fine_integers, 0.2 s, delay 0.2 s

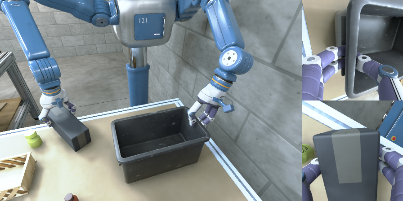R 413 -462 62, -17 -10 -98, -52 86 0, 64, tips 0 -45 145, 12 36 146, -12 37 147. L 663 0 125, 0 -41 -91, 0 -91 41, 1, tips 0 5 144, 12 -13 146, -12 -13 145. Camera 1000 -277 516, -76 27 -59, 32 95 1
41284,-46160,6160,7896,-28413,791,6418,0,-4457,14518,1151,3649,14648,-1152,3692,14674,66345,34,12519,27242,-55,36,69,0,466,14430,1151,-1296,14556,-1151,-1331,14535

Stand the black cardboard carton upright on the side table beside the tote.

43695,-44618,10798,7915,-28420,835,4917,0,-3257,14413,1151,2686,14534,-1152,2723,14536,66324,97,12489,27216,-53,24,0,0,-334,14030,1152,-717,14360,-1152,-968,14398
